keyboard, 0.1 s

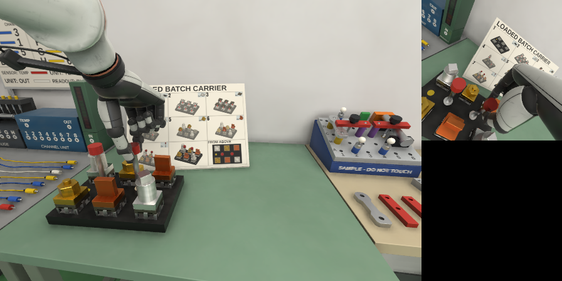R -185 203 422, 0 100 2, 10 -2 99, 13, tips 20 42 176, 23 90 179, 9 63 98, -14 59 88, -31 58 79. Base. Camera 1180, 0 40 92, 100 1 0

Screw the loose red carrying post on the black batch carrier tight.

> z5 thumb 0 -1 -1 index 0 1 -1
